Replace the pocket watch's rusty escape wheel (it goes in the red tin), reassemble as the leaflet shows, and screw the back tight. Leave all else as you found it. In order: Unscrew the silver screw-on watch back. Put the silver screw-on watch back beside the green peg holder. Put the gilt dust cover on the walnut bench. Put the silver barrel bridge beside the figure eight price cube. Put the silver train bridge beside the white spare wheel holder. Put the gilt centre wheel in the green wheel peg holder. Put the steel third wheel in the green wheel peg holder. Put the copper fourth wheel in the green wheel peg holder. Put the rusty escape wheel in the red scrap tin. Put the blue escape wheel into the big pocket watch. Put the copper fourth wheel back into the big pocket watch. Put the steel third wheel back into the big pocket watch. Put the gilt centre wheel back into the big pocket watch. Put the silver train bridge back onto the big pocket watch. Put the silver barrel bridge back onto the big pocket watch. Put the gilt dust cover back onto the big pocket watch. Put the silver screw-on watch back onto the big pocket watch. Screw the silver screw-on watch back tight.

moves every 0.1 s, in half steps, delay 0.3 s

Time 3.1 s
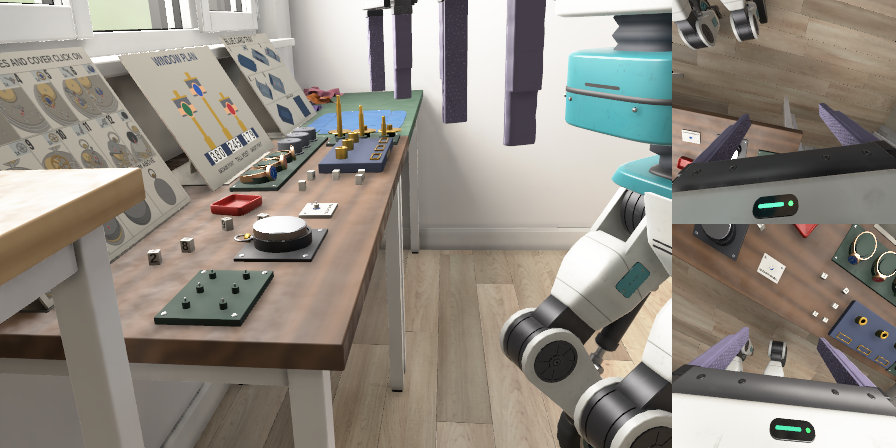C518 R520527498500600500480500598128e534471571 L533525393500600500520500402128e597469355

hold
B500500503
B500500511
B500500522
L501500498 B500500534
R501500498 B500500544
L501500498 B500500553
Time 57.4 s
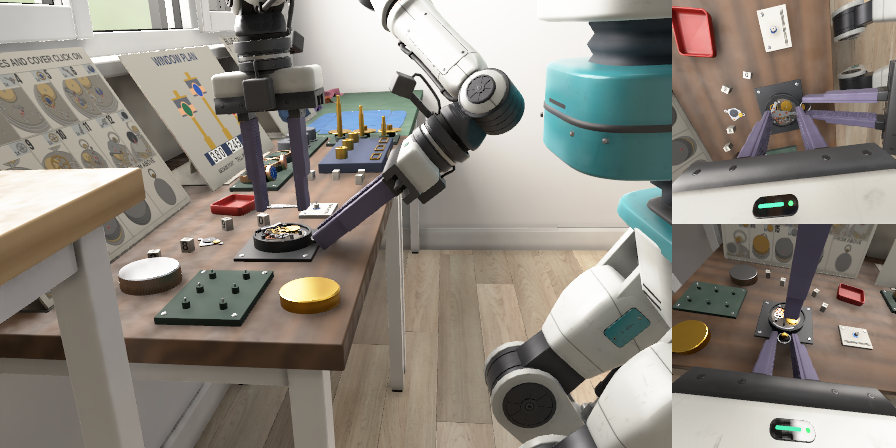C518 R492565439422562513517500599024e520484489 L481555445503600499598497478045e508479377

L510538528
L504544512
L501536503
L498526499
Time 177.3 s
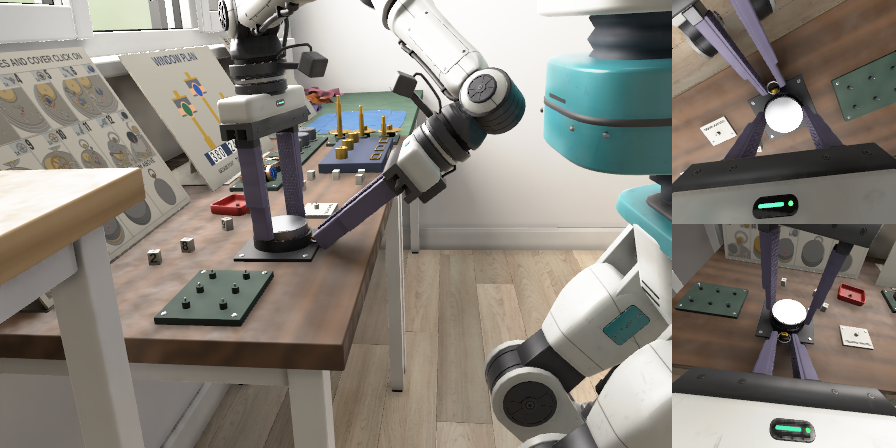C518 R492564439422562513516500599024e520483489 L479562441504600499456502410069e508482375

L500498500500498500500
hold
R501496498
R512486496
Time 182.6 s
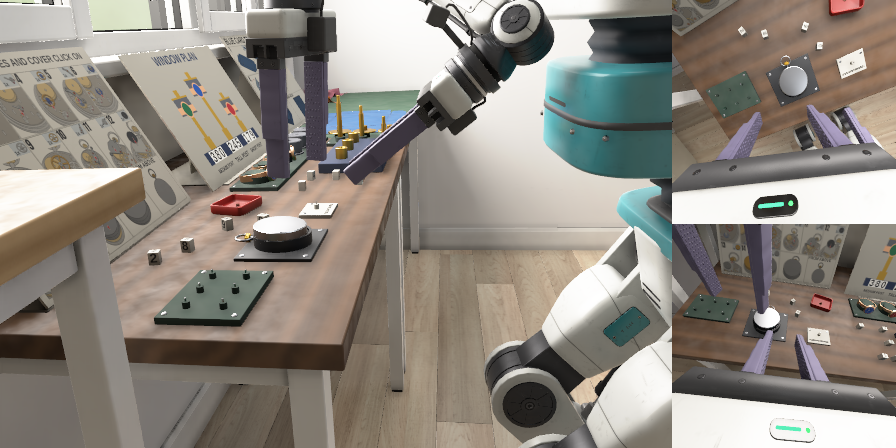C518 R503546449422562513517500599042e520468496 L487539429495600501542501591084e514464357

hold
hold
hold
hold
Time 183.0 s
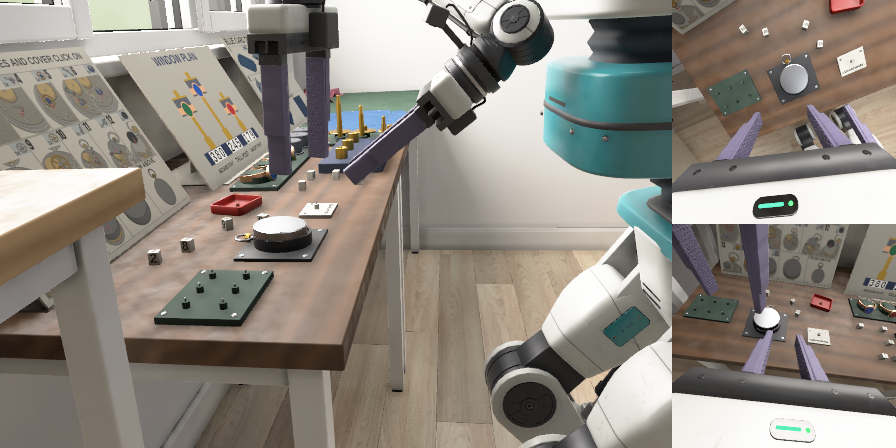C518 R503546450422562513517500599042e520468496 L488538428496600501542501591084e515464357

hold
hold
hold
hold
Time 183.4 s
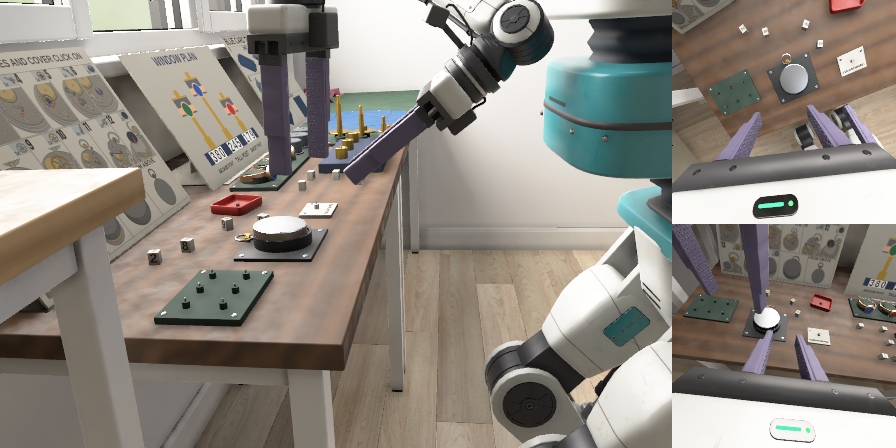C518 R503546449422562513517500599042e520468496 L488538428496600501542501591084e515464357

done
